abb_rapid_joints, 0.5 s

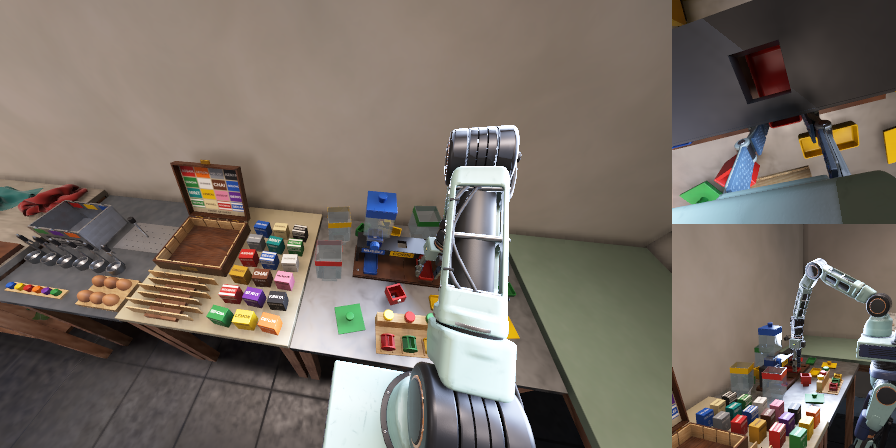R joints 3 57 -17 101 33 26 -43, 499 -136 61, 1 0 -100, 1 -100 0, 55. Torso joints 436. Base. Camera -2 147 832, 67 10 -74, 15 -99 0
MoveAbsJ [3.1,56.9,-16.6,101.1,32.7,26.4,-42.7], vmax, fine, tool0;
g_MoveTo 54.9;
Set_torso [436.4];
Set_base [0.0,0.0,0.0];

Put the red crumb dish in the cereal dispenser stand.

MoveAbsJ [3.0,58.2,-17.1,100.4,34.4,26.3,-44.2], vmax, fine, tool0;
g_MoveTo 49.2;
Set_torso [435.3];
